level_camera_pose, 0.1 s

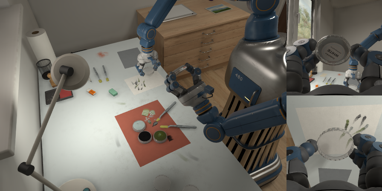R -9 685 923, 1 100 -2, -94 0 -35, 55, tips 0 -39 116, 16 39 117, -15 38 117. L 102 442 560, -51 -59 63, 80 -6 59, 53, tips 0 38 115, 15 -37 117, -15 -38 117. Camera 1557, -4 69 72, 100 5 0
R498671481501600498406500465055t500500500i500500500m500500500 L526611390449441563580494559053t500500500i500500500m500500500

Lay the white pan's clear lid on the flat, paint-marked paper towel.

R497679482498600499407498463040t500510498i498491498m502492499 L526611390449441563580494559038t500489497i497509498m502509498
